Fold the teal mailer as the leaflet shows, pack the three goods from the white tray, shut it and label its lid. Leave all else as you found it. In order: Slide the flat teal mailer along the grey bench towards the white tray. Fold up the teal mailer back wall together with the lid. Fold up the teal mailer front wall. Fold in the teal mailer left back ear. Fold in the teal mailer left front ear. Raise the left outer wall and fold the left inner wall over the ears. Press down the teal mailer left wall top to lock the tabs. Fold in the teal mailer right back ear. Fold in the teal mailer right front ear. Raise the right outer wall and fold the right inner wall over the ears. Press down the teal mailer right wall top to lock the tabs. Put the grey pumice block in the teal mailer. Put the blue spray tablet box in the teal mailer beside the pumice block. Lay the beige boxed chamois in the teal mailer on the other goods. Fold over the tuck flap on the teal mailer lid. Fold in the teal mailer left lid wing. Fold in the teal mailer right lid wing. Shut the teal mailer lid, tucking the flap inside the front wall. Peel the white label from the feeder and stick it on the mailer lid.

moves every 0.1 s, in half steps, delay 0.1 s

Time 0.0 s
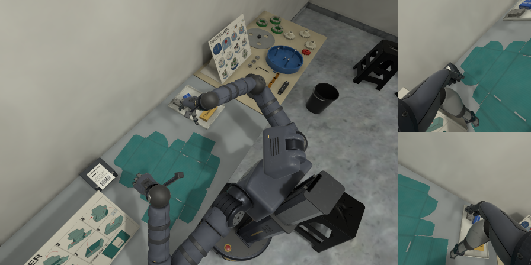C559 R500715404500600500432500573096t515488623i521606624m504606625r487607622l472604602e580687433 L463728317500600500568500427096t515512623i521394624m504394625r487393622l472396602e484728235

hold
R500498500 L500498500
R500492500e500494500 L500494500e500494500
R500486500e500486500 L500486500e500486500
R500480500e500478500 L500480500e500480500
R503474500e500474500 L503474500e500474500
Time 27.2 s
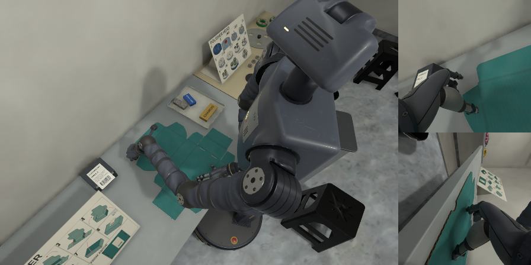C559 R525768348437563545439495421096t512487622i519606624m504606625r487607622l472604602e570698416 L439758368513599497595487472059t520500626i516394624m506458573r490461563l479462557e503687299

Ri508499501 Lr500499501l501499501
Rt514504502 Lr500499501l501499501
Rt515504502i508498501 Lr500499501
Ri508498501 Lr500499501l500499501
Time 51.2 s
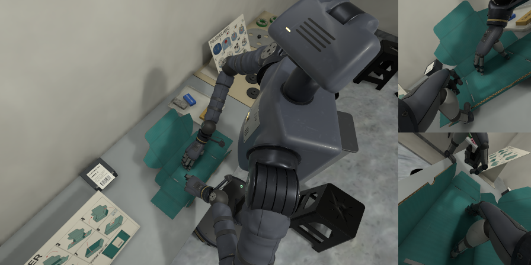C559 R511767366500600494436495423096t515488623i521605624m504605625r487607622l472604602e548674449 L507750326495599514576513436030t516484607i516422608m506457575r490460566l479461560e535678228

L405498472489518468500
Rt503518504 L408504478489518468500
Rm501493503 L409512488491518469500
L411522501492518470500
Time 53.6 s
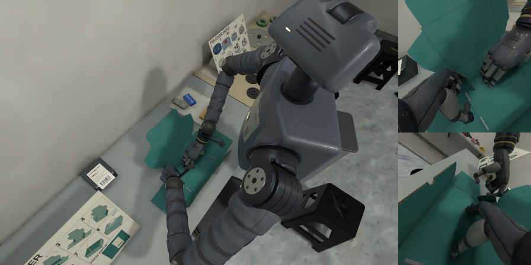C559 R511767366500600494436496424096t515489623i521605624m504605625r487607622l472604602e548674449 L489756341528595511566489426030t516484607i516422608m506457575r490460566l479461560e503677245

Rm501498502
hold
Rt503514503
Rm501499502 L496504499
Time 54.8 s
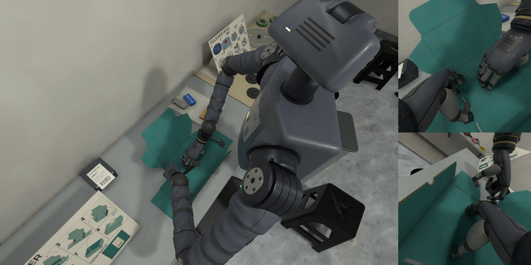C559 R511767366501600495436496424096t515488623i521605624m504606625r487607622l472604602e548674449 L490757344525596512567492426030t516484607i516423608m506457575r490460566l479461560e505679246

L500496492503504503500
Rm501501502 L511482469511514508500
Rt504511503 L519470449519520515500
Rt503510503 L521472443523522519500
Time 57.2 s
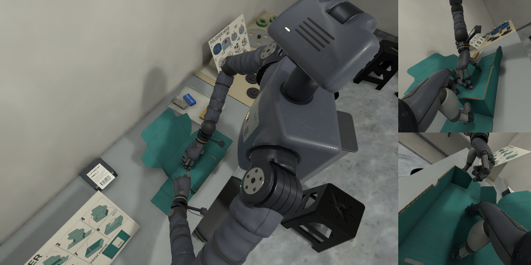C559 R511767366501600495436496424096t515488622i521605624m504606625r487607622l472604602e548674449 L503754334512589545497545411030t516484607i516423608m506457575r490460566l479461560e505670235

Rt505505501 L545504532500510500500
Rt505505502 L490486510496512502500
L438470490492516506500
L417470468489518509500
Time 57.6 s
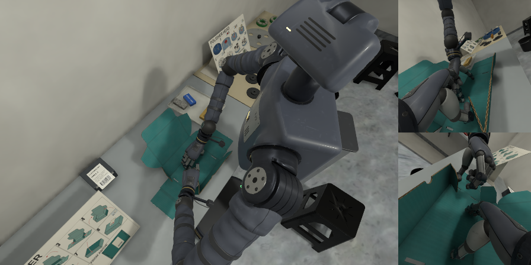C559 R511767366500600495436496424096t515488622i521605624m504606625r487607622l472604602e548674449 L511754341515589542488544411029t516484607i516423608m506457575r490460566l479461560e500671240

Rt505505501 L418482449486522509500
Rt505504501m501507501 L424496438483526509500
L431510434483528509500
Rm501507501 L438524429485528510500
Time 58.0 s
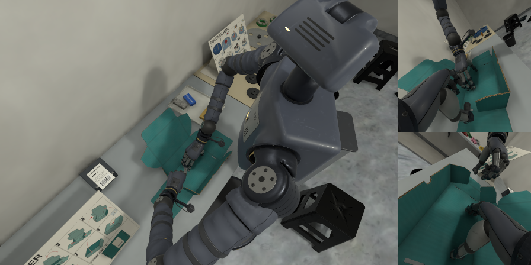C559 R511767366500600495436496424096t515488622i521605624m504606625r487607622l472604602e548674449 L494749331514594531471534411029t516484607i516423608m506457575r490460566l479461560e486656242

L443536429483528512500
Rm501508500 L448546428483528512500
L453552430485524510500
L456560436487520507500
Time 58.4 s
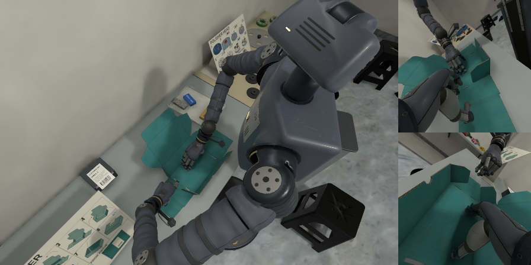C559 R511767366500600494436496423096t515487622i521605624m504605626r487607622l472604602e548674449 L482756316510598517450520416029t516484607i516423608m506457575r490460566l479461560e481652245

L465556450492514506500
Rm501508500 L480532472
hold
hold
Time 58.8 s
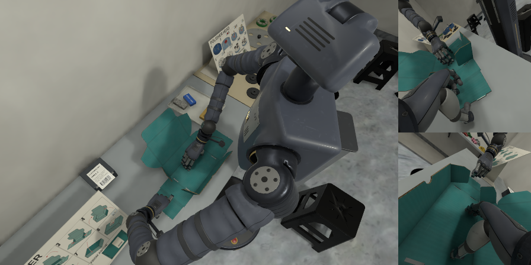C559 R511767366500600494436496423096t515488622i521605624m504606626r487607622l472604602e548674449 L475766305507599510441513420029t516484607i516423608m506457575r490460566l479461560e481657250

Rm501509499
hold
L497504500
hold
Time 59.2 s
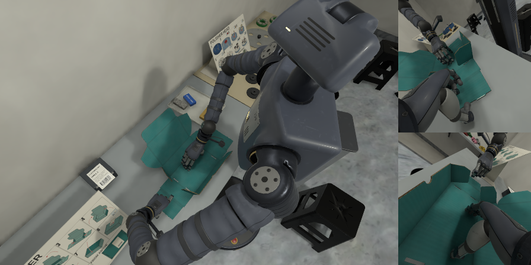C559 R511767366501600495436497423096t515488622i521605624m504606625r487607622l472604602e548674449 L475766305507599510441513420029t516484607i516423608m506457575r490460566l479461560e481656249

hold
Rt504504500
Rm501509500
hold
hold
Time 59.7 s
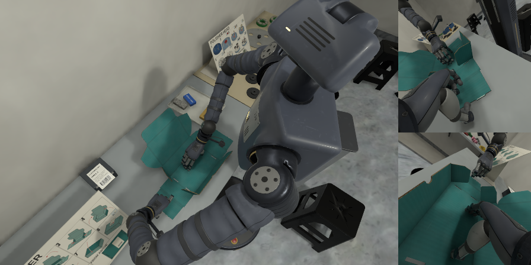C559 R511767366501600495436497423096t515488622i521605624m504607625r487607622l472604602e547674449 L476766305507599510441512420029t516484607i516423608m506457575r490460566l479461560e481657250

Rm501508501
Rt504503501
hold
hold
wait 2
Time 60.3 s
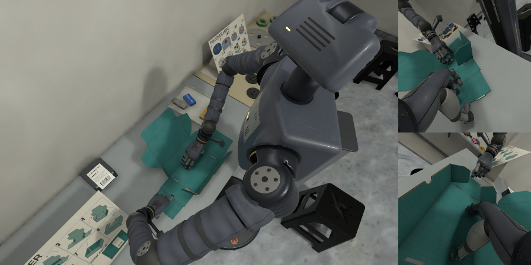C559 R511767366500600494436496424096t515488622i521605624m504606625r487607622l472604602e548674449 L476766305507599510441512420029t516484607i516423608m506457575r490460566l479461560e481657250

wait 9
Rm501508499
hold
hold
hold
L497504500
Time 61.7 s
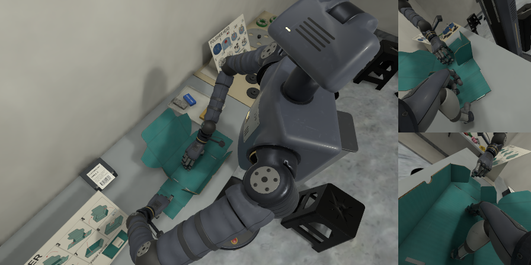C559 R511767366501600495436497423096t515488622i521605624m504607625r487607622l472604602e548674449 L476766305507599510441513420029t516484607i516423608m506457575r490460566l479461560e481657250

Rm502508500
hold
Rm502508501
hold
hold
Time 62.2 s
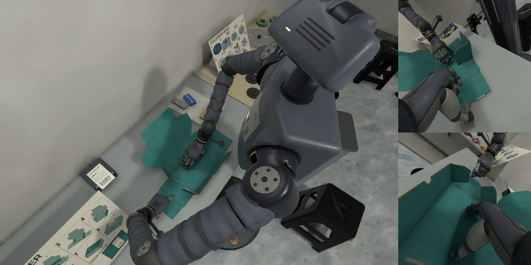C559 R511767366501600495436497424096t515488622i521605624m504607625r487607622l472604602e548674449 L476766305507599510441512420029t516484607i516423608m506457575r490460566l479461560e481657250

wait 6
Rm501508500
hold
hold
hold
L497522497
L498540496
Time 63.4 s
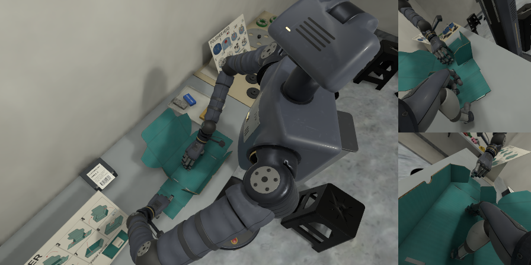C559 R511767366501600495436496424096t515488622i521605624m504607625r487607622l472604602e548674449 L476766305507599510441512420029t516484607i516423608m506457575r490460566l479461560e481657250

L497534497
L497514500
L500508506t499501500
L504508510
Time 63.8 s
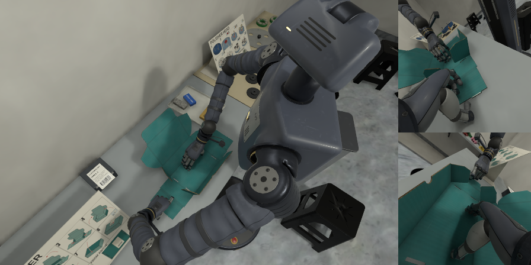C559 R511767366500600495436496424096t515488622i521605624m504607625r487607622l472604602e548674449 L476771305507599510441512420029t516483607i516423608m506457575r490460566l479461560e483661252

L507508515t499501500
L510506515
L506496511508500491500
Rm501507499 L503484506518500484500
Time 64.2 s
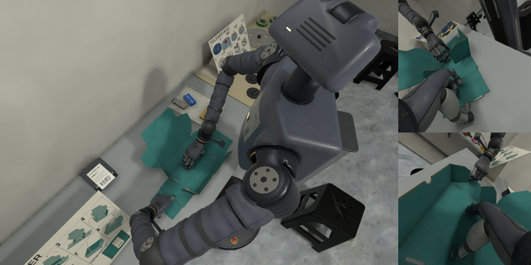C559 R511767366501600495436496424096t515488622i521605624m504607625r487607622l472604602e548674449 L477771307506599510441511420030t516485607i516423608m506457575r490460566l479461560e482660252

L503472506524502481500
L506462508522502483500t500498499
L510454515515500487500t500497499
L516446524
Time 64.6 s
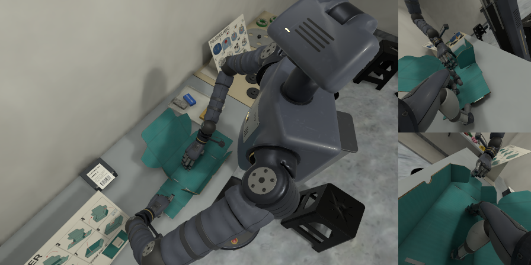C559 R511767366501600495436497423096t515488622i521605624m504606624r487607622l472604602e548674449 L478766307517596523443528423032t516486608i516423608m506457575r490460566l479461560e484662250

Rm501508501 L521438534504500496500t500496499
L526434539
Rm502508501 L532434547t500497499
L538438556
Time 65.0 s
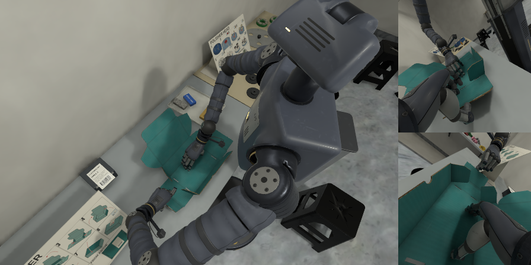C559 R511767366501600495436497423096t515488622i521605624m504606624r487607622l472604602e548674449 L482753313519595526444532424030t516484607i516423608m506457575r490460566l479461560e483654244

L544448564
L548458571
L551470577e475488532
L551482574t501500500
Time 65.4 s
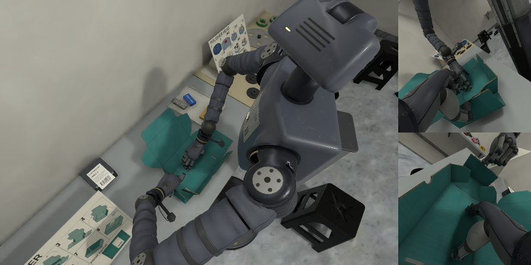C559 R511767366501600495436497424096t515488622i521605624m504606625r487607622l472604602e548674449 L492741326519595526444532424028t516482606i516423608m506457575r490460566l479461560e480648244

L539490560
Rm501508501 L525494538t500501500
L496494499t500501500
L468494461t500501500
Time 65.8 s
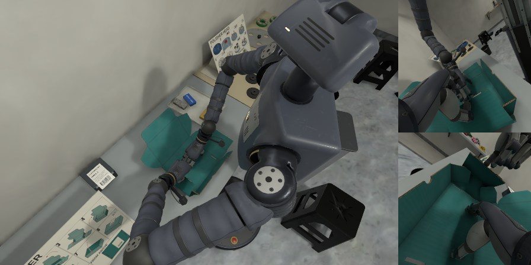C559 R511767366501600495436497424096t515488622i521605624m504607625r487607622l472604602e548674449 L501738339520595526444532424028t516483606i516423608m506457575r490460566l479461560e476647252

L446496432t500501500
L436500417t500501500
L430504411501500499500t500501500
L430510411504500498500t500501500
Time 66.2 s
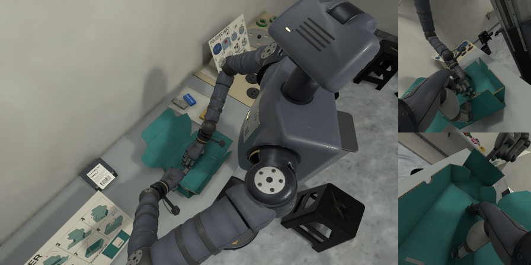C559 R511767366500600495436496424096t515488622i521605624m504607626r487607622l472604602e548674449 L492736326519594526444533424029t516484607i516423608m506457575r490460566l479461560e479644243

L430516411508502497500
L433522411510502496500
L437532415514500494500
L443540423517500494500
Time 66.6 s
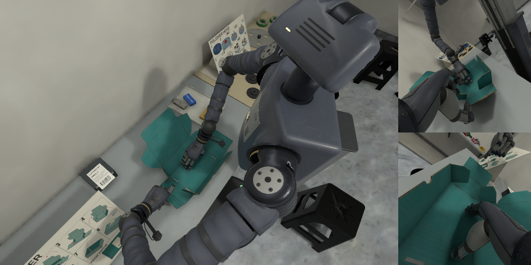C559 R511767366500600494436496424096t515488622i521605624m504607626r487607622l472604602e548674449 L478739308521592531444538426030t516484607i516423608m506457575r490460566l479461560e484646237

L464530454513502495500
Rm501508499
hold
hold
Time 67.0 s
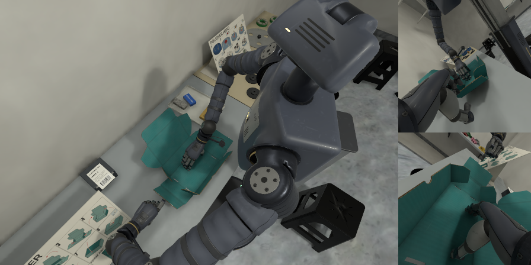C559 R511767366500600494436496424096t515488622i521605624m504606626r487607622l472604602e548674449 L471744297524589540445546430030t516484607i516423608m506457575r490460566l479461560e485653240

Rm501505500
Rm501504501
Rm501503501
L496502499
Rm501502501
Rm501501501
hold
Rm502500501
hold
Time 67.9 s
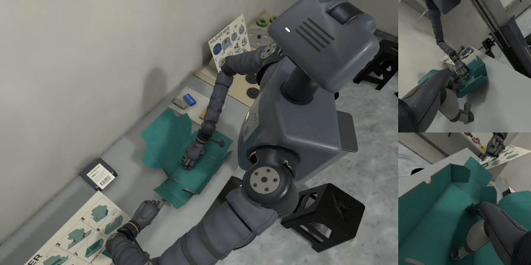C559 R511767366501600495436497423096t515488622i521605624m504609624r487607622l472604602e547674449 L471744297524589539445546430030t516484607i516423608m506457575r490460566l479461560e485652240

Rm502499502
hold
hold
Rm501498503
hold
Rm501497503
hold
Rm501497502
Rm501496502
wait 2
Rm501495502
Rm501495503
hold
Rm501494503
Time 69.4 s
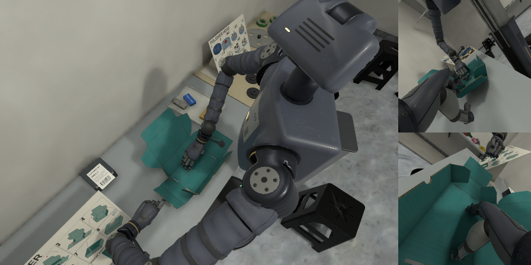C559 R511767366501600495436496423096t515487622i521605624m504608625r487607622l472604602e547674449 L471744297524589539445546430030t516484607i516423608m506457575r490460566l479461560e485652240

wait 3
Rm501493502
Lt500501502i500498503m500500501
Lt502506510i500491512m499498515r500501506l500501501
Rm501493503 Lt501515516i502481517m498483537r498495532l502504516
Lt499523514i503476512m498452547r497466553l498486542
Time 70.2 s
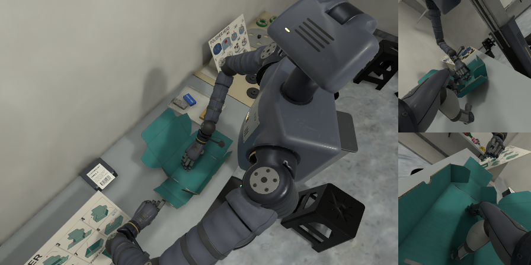C559 R511767365501600495436496423096t515486621i521605624m504608625r487607622l472604602e547675449 L471744297524589539445546430036t517488613i516416616m505457583r491461570l479461561e485652240

Rm501492503 Lt498521507i505485506m499442535r494443548l493451546
Lt500513501m500459515r495445525l492436527
Rm501492503 Lt499506499i502497500m500479501r502466504l494448502
Lm500491499r503483498l500479495
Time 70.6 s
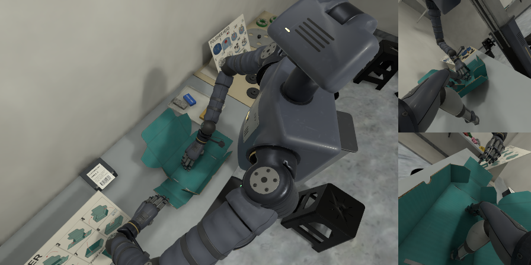C559 R511767365501600495436496423096t515486621i521605624m504608625r487607622l472604602e547675449 L471744297524589539445546430096t516511624i520397625m504401626r485406624l472411609e485652240

Lr502490498l500491495
Rm501491503
hold
Rm501491504 Lr500499500l500500501
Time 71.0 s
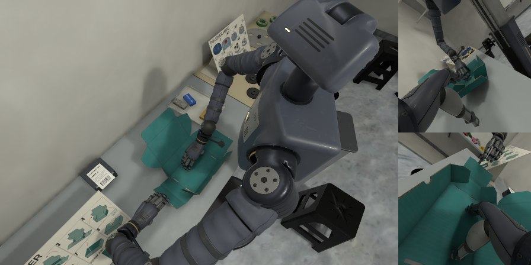C559 R511767365501600495436496423096t515486621i521605624m504608625r487607622l472604602e547675449 L471744297524589539445546430096t515512623i521395625m504394625r487394622l472397602e485652240

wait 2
Rm501490503 Ll500499499
Ll500498499
hold
Ll500500501
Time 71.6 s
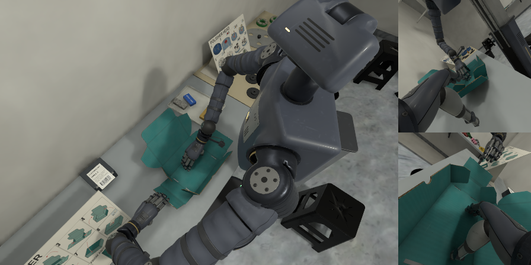C559 R511767365500600494436496423096t515486621i521605624m504607625r487607622l472604602e548675449 L471744297524589539445546430096t515512623i521395625m504394625r487393622l472396602e485652240

Ll500501500
Ll500499500
Ll500499500
Ll500499500
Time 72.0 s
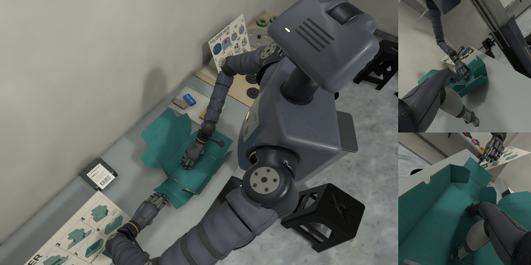C559 R511767365500600494436496423096t515486621i521605624m504607625r487607622l472604602e548675449 L471744297524589539445546430096t515512623i521395625m504394625r487393622l472396602e485652240

hold
hold
Rm500490502
hold
hold
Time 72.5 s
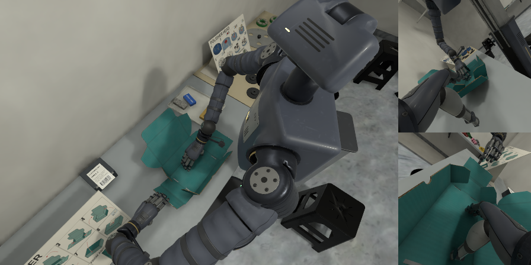C559 R511767365500600494436496423096t515486621i521605624m504607625r487607622l472604602e548675449 L471744297524589539445546430096t515512623i521395625m504394625r487393622l472396602e485652240

R517512508 L497504497497496500500
R527490512m501489503 L497506494494494500500
R539474523498504496500 L497504492493494502500
R547462537494510497500t498498501m501497501 L501502490494494503500
